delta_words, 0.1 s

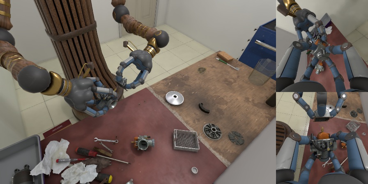R -130 525 425, 59 74 33, 10 35 -93, 59, tips 0 -40 177, 52 2 178, 2 38 177, -27 2 173. L -52 493 500, -62 42 -67, -69 14 72, 42, tips 0 30 174, 39 1 177, -1 -32 174, -28 0 173. Camera 711, 2 74 67, 100 -3 0

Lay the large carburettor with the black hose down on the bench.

R left 2 down 6 near 3 tipleft 1 close 15t500524488i468489487m498468483r513506493 L right 2 near 1 tipaway 0 close 14t500485492i466497482m503526486r521499488
